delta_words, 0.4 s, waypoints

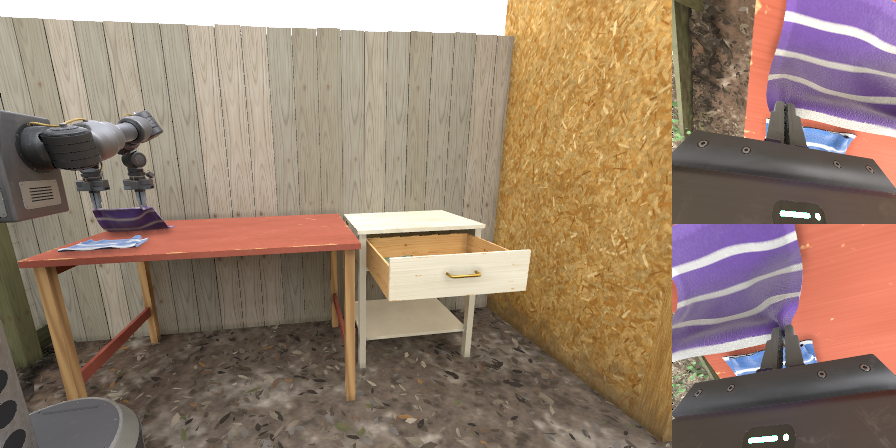R -932 174 1334, 0 100 4, 99 0 13, 5. L -1126 175 1307, -2 100 4, 99 1 13, 3. Base. Camera 1128, 0 21 98, 100 2 0

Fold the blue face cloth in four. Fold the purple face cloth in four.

R right 8 up 67 near 29 tipnear 2 open 2 L right 8 up 67 near 29 tipnear 2 close 3
